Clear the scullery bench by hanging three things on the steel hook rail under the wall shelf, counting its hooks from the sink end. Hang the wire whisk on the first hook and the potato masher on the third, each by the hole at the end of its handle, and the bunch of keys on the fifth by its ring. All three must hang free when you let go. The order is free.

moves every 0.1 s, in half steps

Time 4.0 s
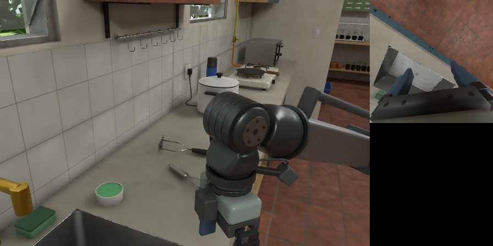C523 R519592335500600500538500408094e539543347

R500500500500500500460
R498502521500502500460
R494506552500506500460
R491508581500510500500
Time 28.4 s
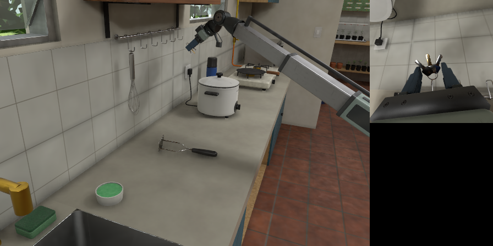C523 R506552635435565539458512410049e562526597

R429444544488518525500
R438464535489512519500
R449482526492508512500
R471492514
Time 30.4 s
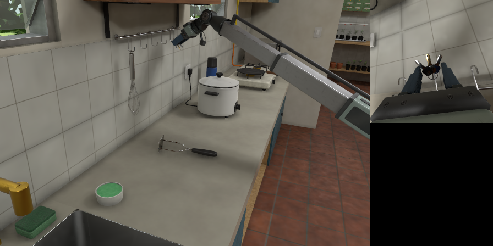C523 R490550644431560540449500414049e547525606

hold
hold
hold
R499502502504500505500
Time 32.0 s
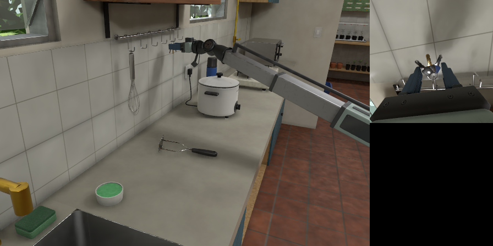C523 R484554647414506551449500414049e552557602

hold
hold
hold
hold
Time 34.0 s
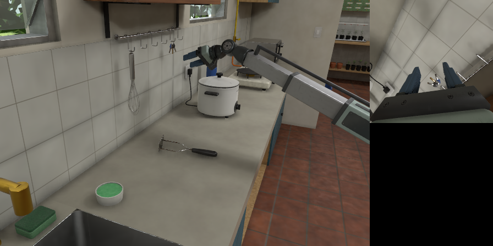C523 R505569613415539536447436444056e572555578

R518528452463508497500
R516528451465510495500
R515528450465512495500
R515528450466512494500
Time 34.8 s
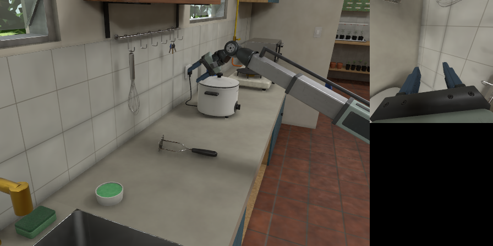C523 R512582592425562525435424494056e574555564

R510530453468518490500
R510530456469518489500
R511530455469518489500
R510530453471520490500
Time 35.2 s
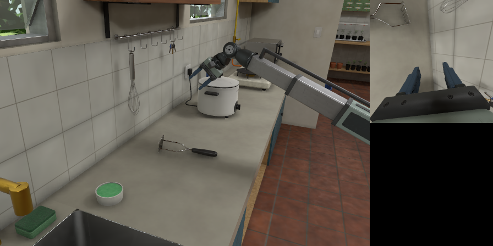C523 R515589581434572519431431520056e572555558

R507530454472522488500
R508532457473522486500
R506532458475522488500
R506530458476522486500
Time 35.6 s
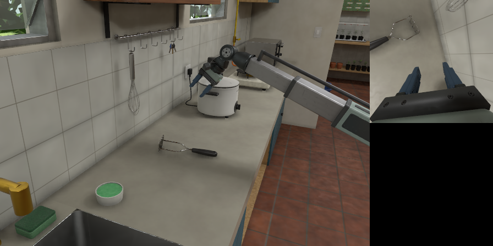C523 R516595573442580515430442542056e569557552

R506530458476524486500
R505532457477526484500
R505532460480526484500
R504530462480526484500
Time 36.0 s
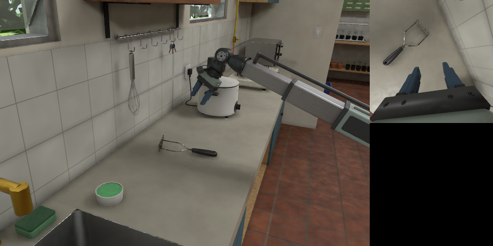C523 R517603563456589509436462566056e564559546

R503530463481526485500
R501532462482526483500
R503532463483528482500
R502532465485528480500
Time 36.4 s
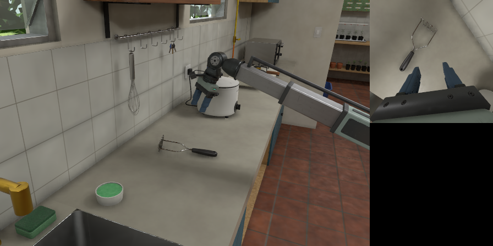C523 R518610555470595505448479583056e557562541

R502532465486528481500
R501532467489530481500
R501532470489530481500
R501534470490530479500
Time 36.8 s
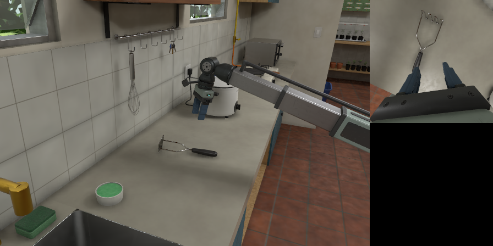C523 R518617548485599501466494594056e549566537

R502534472493528478500
R500534471495530479500
R499534473495530479500
R500534478497528479500
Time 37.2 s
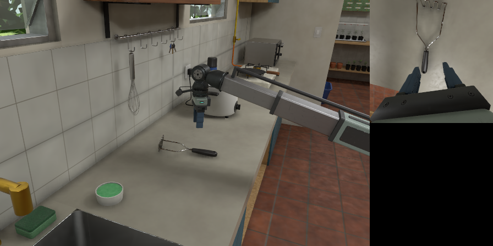C523 R518623542499600499485501599056e541572533

R499536480499530477500
R499536480500530478500
R500540483500530478500
R500540486500528478500
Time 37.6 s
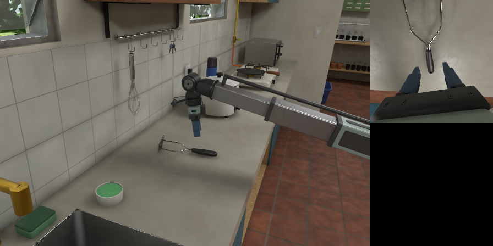C523 R518633538518598497511501599056e532580530

R501540488501520481500
R500540493502512487500
R501522498500506493500
hold
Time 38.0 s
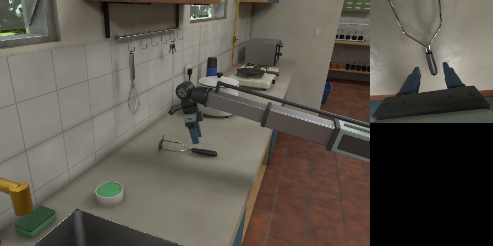C523 R519639536526596495520499598056e527587530

R500500500
hold
R501504498
R504518498
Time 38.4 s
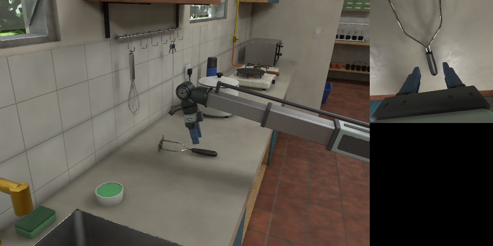C523 R519640536526596495519500598056e527588530

R508534498500498500500
R511548498499496497500
R509556497
R507552497499498497500
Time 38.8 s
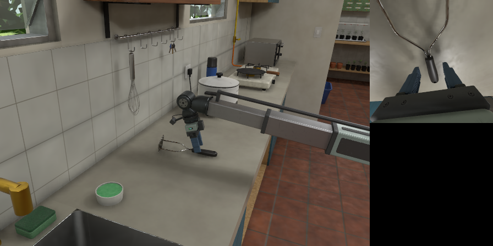C523 R521649536527596495518500598056e528597529

R506540499499498497500
R503522499
R500508500
hold
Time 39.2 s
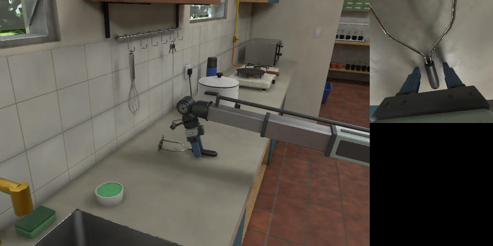C523 R521655536529596495517500599056e528602529

R500498500500500500460
R500498500500500500460
R500500500500500500460
hold
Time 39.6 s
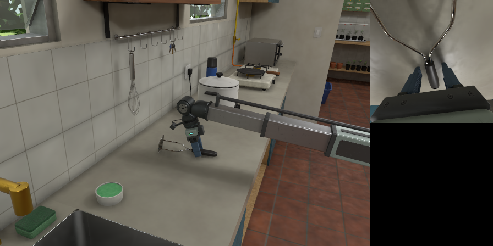C523 R521655536529596495517500599051e528602529

R500500500500500500460
R500500500500500500460
R500500500500500500467
hold
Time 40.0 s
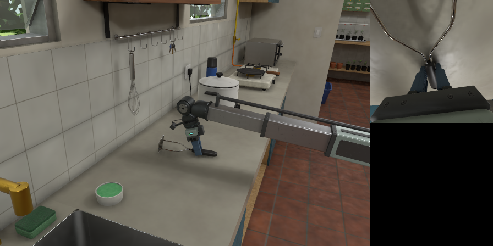C523 R521655536529596495517500599024e528602529

hold
hold
hold
hold
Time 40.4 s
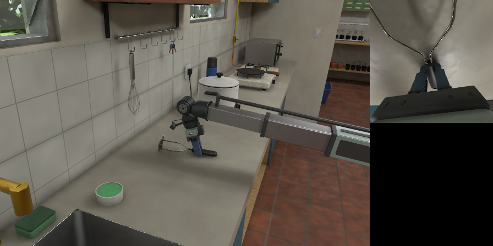C523 R521655536529596495517500599024e528602529

R499482502498496503500
R497462505498490506500
R496454509498480511500
R494454513497472515500
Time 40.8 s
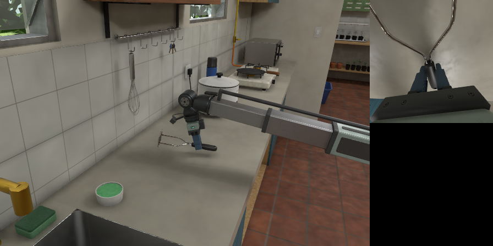C523 R521649537525597496508502600024e530596530

R494452515496468517500
R494454515497466515500
R495452518498466513500
R494452520498466513500
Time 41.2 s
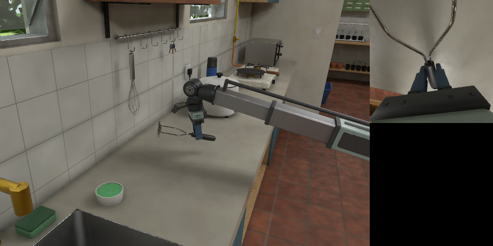C523 R519637541513599499479504598024e534585531

R494452520498466513500
R491450520500466514500
R491452520503466514500
R491452520503466514500
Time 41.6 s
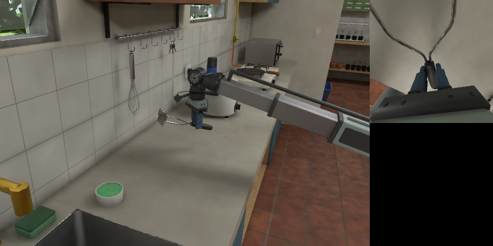C523 R517626545502600502454499589024e538575534

R493452522503466514500
R492450523504466512500
R492450523507466512500
R492452523507466512500
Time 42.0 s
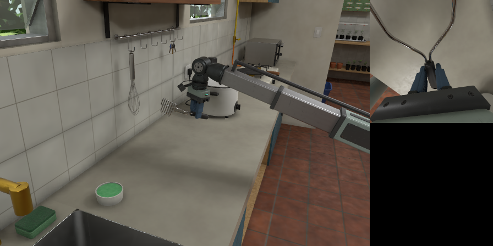C523 R516617550494600504435493576024e541566537

R492448523507466512500
R490450522508466510500
R489452524508466510500
R490450525510466510500
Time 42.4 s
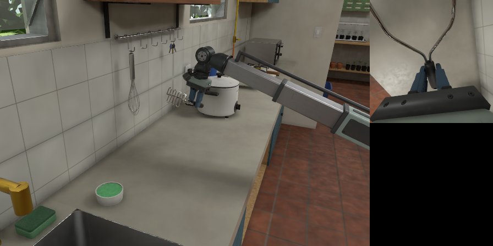C523 R513604556483598507417481552024e544557540

R490450525510466510500
R489452524510468510500
R488452525513468509500
R488452525514466507500
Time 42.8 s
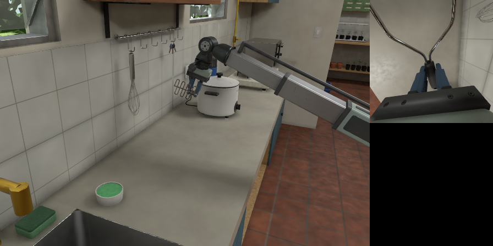C523 R511594561474596511408472527024e546548544

R489452527514466507500
R489452524514468507500
R489452524514468507500
R488454525514468507500
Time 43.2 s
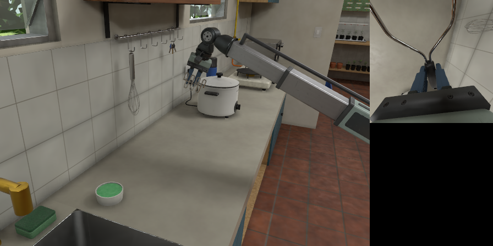C523 R508583567465593514406465500024e548540547

R486452527515468506500
R486454524518468505500
R485456526518468505500
R485456526518470505500
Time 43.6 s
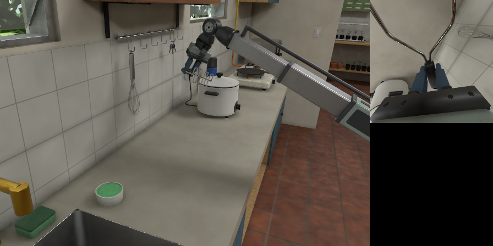C523 R505573572458589517411463472024e549533551

R485456526519470503500
R485454526519470503500
R482456526519470503500
R482458526521470502500
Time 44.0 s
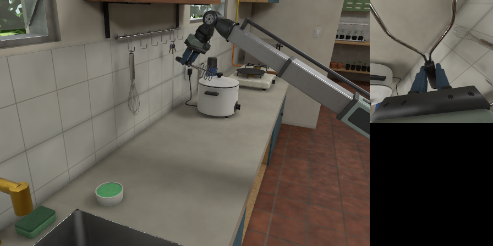C523 R502565577452586519420467450024e549526555

R480460525523470501500
R480460525523470501500
R480460525522472500500
R480464525522472500500
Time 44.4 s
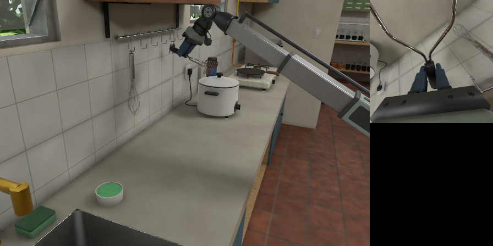C523 R497556583447582522434477428024e547520559

R475466526523472501500
R473468525523472501500
R470472523523472499500
R468476522521474497500
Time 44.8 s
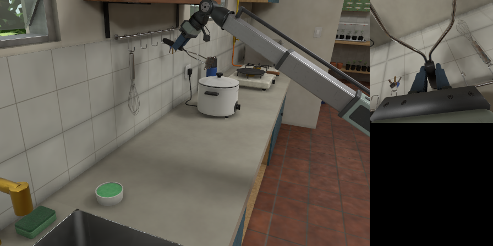C523 R491548589441577524454493411024e544516563

R467484521516480498500
R468490519511486498500
R481496511506492499500
hold
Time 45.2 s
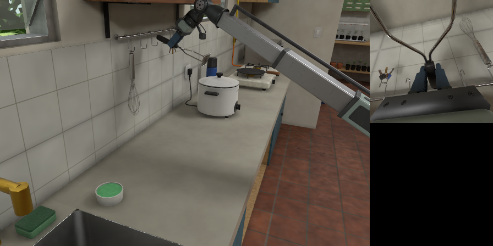C523 R485546592440576524462500407024e539514567

hold
hold
hold
R497502501
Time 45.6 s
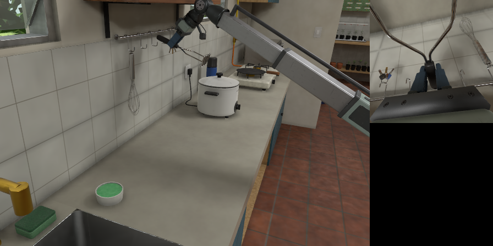C523 R485546592439576524463500407024e539514567

R494506501
R492508502502498501500
R493508503
R496508502
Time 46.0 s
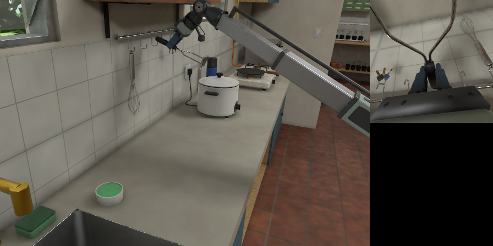C523 R484548593439575524463500407024e538516567

R497508501
R497510501
R497510501
R499510502
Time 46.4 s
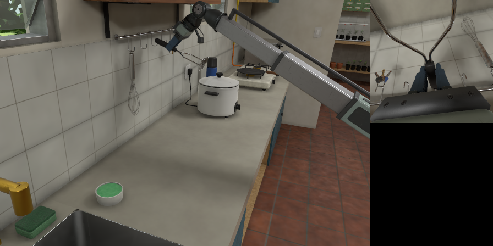C523 R483551593439575524463500407024e538518567

R500510500
R497510501
R497510501
hold
